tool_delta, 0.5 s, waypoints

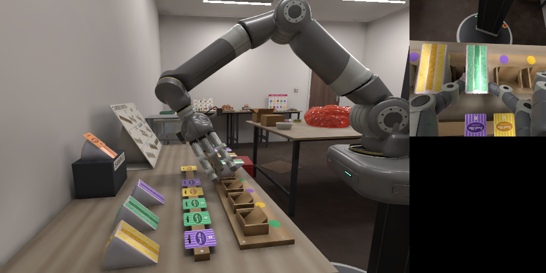R 39 210 638, 51 86 1, 9 -5 -100, 38, tips 0 -34 176, 30 109 169, 0 27 178, -30 106 171. Base. Camera 1071, 0 19 98, 100 1 0

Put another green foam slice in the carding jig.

R499500501500500500501t500499500i500501500m500501500r500500500
